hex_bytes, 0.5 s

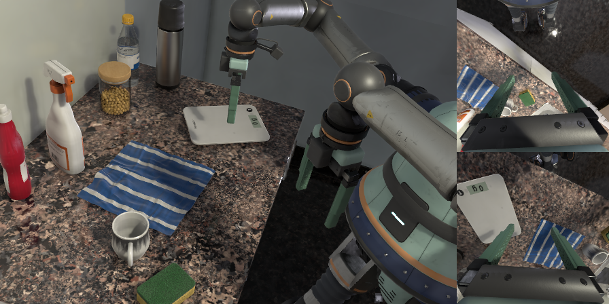R 91 614 901, 2 99 -11, -8 -10 -99, 80. L 221 537 540, 0 100 0, 43 0 -90, 80. Camera 1684, 8 64 77, 99 -13 0

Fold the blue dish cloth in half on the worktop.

74E8D2A9880F841A4B000800800800800800800000
